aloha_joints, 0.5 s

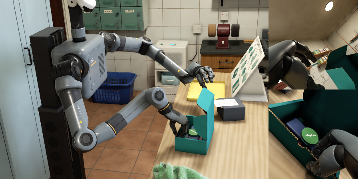R joints 17 32 -35 120 14 -85 43, 528 -122 887, -4 0 -100, 99 10 -4, 0, tips 17 38 123, 24 55 125, 6 52 124, -13 48 120. L joints 47 64 -67 90 28 41 42, 637 97 1042, 38 -79 -47, -17 44 -88, 55, tips 16 -10 124, 27 -82 125, 6 -82 125, -13 -40 67. Torso joints 658. Base. Camera 702 -1455 1688, -24 89 -39, 97 24 -5
[0.816, 1.108, -1.170, 1.573, 0.490, 0.712, 0.730, 0.58, 0.016, -0.010, 0.124, 0.027, -0.082, 0.125, 0.006, -0.082, 0.125, -0.013, -0.040, 0.067, 0.288, 0.556, -0.605, 2.100, 0.249, -1.487, 0.745, 0.00, 0.017, 0.038, 0.123, 0.024, 0.055, 0.125, 0.006, 0.052, 0.124, -0.013, 0.048, 0.120, 0.658, 0.000, 0.000, 0.000]

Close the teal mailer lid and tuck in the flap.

[0.614, 1.166, -0.999, 1.794, 0.799, 0.510, 0.418, 0.29, 0.017, -0.030, 0.121, 0.025, -0.065, 0.123, 0.006, -0.066, 0.123, -0.013, -0.041, 0.065, 0.294, 0.555, -0.601, 2.096, 0.265, -1.499, 0.739, 0.22, 0.017, 0.024, 0.123, 0.025, 0.072, 0.126, 0.006, 0.066, 0.125, -0.014, 0.065, 0.121, 0.657, 0.000, 0.000, -0.001]
